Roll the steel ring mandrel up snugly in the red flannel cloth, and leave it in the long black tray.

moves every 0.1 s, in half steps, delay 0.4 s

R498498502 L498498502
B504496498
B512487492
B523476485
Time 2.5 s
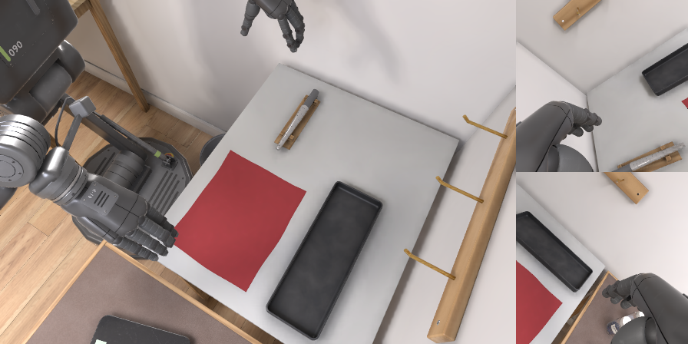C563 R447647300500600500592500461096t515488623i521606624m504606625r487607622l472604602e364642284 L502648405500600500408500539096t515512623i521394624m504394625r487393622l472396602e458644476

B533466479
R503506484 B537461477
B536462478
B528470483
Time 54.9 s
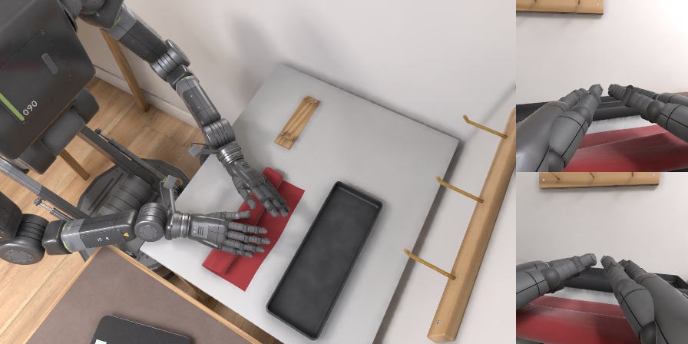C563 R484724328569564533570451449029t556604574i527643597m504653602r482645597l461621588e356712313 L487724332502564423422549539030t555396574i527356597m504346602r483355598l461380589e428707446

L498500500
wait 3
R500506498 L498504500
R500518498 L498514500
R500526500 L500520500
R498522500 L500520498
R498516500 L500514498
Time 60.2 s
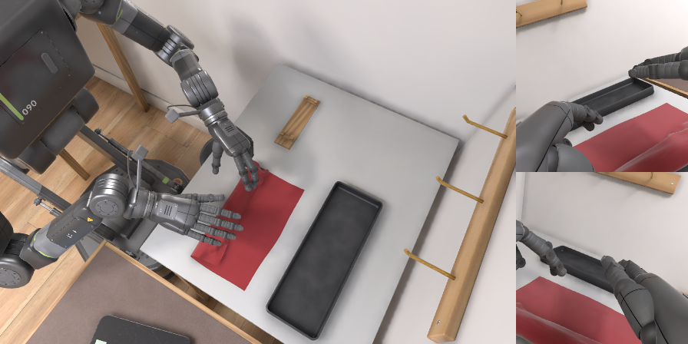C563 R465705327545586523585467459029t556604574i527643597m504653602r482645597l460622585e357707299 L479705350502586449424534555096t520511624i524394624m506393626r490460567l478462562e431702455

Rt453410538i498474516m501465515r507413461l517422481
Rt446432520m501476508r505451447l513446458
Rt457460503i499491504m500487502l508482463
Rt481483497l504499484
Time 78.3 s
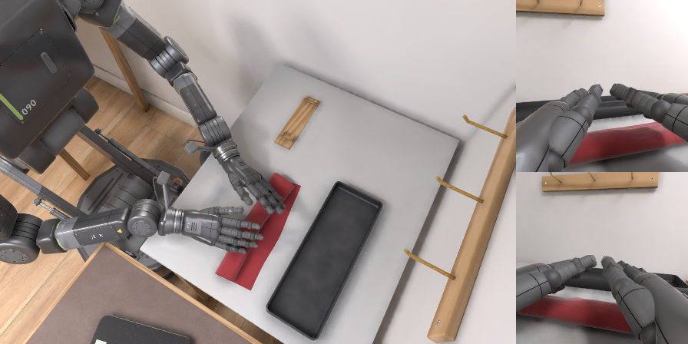C563 R480723330569564534570451448030t555604574i527644597m504653602r482645598l460623585e353712313 L484723334501563423421548538030t555396574i527356597m504347602r482355598l460379587e427706448

R504520497 L485514508
R505530495 L482522511
R504526497 L487520506
R502518498 L494516501l499498497
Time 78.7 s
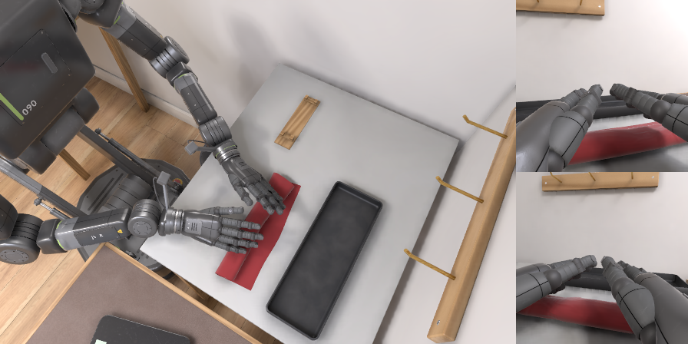C563 R480723330569564534570451449030t555604574i527644597m504653602r482645598l460623585e353712313 L485723334501563423421548538030t555396574i527356597m504347602r482355598l460379587e427706448

R500512498 L498510500l498500499
R503510495l499499501 L504506497
R511506492 L513506492l497504503
R522504486l497498502 L524508484l496501499
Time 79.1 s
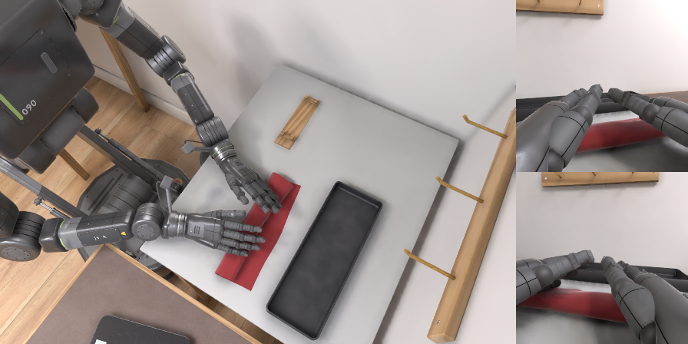C563 R481728330569564534570451449030t555604574i527644597m504653602r482645598l461623585e353712315 L482726335502563422422549538030t555396574i527356597m504347602r482355598l462377585e425707450

R531504481l497497503 L535508476l496500498
R539506477 L540508473l496499497
R541506475 L542508473l496500497
R539504475 L542508473
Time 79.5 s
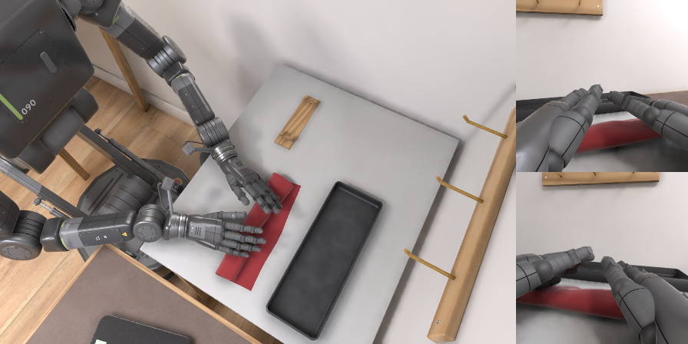C563 R482729329569564533570450449030t555604574i527644597m504653602r482645598l462624584e354712315 L484726335503563423422550538030t555396574i527356597m504347602r482355598l462378587e425707449

R539504475 L544506473l496500496
R537506476 L542502473
R533506478 L539502475l498498497
R524506484 L528502483l499500501
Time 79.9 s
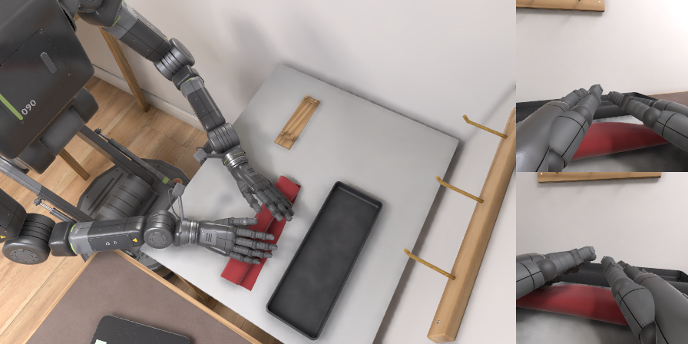C563 R489729325569564533570450449030t555604574i527644597m504653602r482645598l460623585e361710313 L491726330502564423422549539030t555396574i527356597m504347602r482355598l460377585e432705445

R513504492 L517504491l500501503
Ll501502504
L500504500
Ll501502503
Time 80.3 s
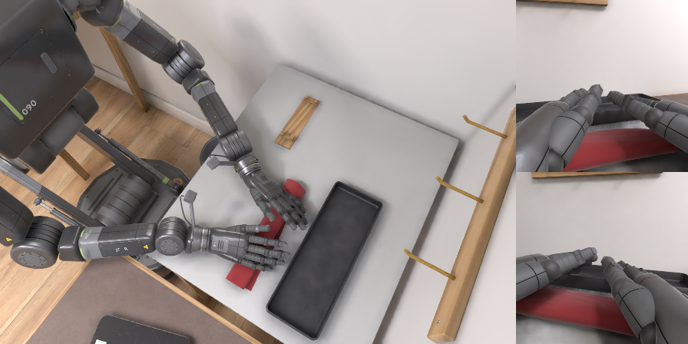C563 R496729320569564533570450449030t555604574i527644597m504653602r482645598l459622586e368708310 L499726325502564423422549538030t555396574i527356597m504347602r482355598l457375580e440701439

Ll501501502
R500504500l501500500 L498504500l501501502
R496492503 L494496501
R493478505l501501499 L489486506
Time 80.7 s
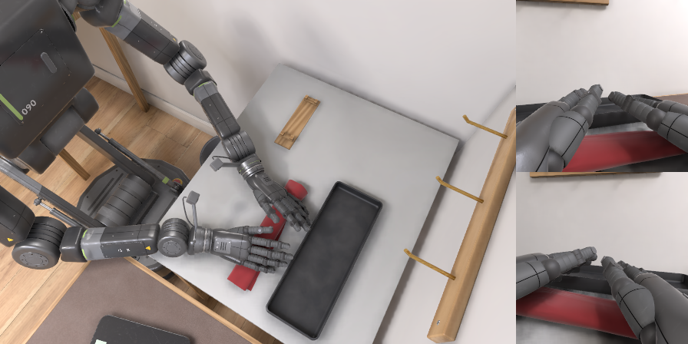C563 R497729320569564533570450449030t555604574i527644597m504653602r482645598l459622586e369707309 L500726324502564423422549538030t555396574i527356597m504347602r482355598l459377583e442700438

R482468511504500499500 L478478512498500500500l500501501
R470466517 L465476520
R461478523 L456486525500500500500l500499500
R463492522 L457494525
R474502514 L472500517
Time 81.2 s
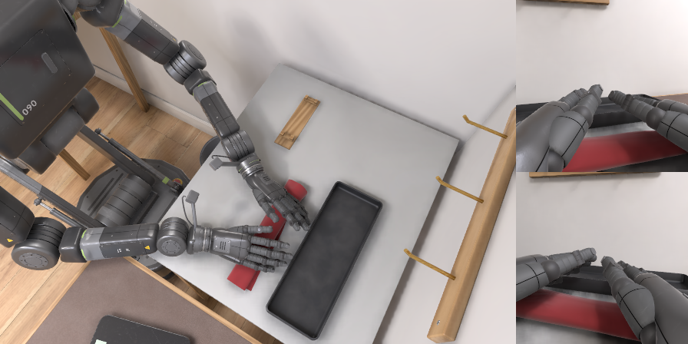C563 R497728320569564534571451449030t555604574i527644597m504653602r482645598l460622586e369707309 L500726325501564423421548538030t555396574i527356597m504347602r482355598l460378585e441701438

L487500506
hold
hold
hold
